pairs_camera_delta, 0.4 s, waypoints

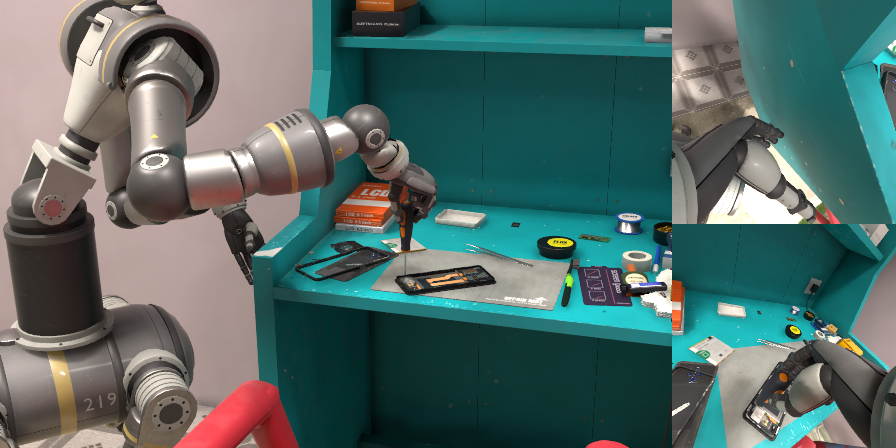R 117 -14 1627, -6 83 55, 93 -15 33, 14, tips 12 24 105, 21 52 106, 6 49 104, -8 37 47, -18 35 43. L -136 73 1828, 26 67 -69, -33 -61 -72, 81, tips 13 10 103, 18 -89 104, 3 -89 105, -11 -90 102, -24 -88 86. Camera 1407, -3 -94 -34

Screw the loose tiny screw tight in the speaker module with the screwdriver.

R: position x=-1 y=+3 z=+0 rotation rx=+0.2 ry=+7.4 rz=+2.4 grip=-13 thumb thumb_x=+4 thumb_y=+11 thumb_z=-2 index index_x=-2 index_y=-9 index_z=-3 middle middle_x=+0 middle_y=-2 middle_z=-1 ring ring_x=+0 ring_y=-1 ring_z=+1 little little_x=+0 little_y=+0 little_z=+0 | L: position x=+1 y=+0 z=+0 rotation rx=-0.3 ry=+0.1 rz=+0.0
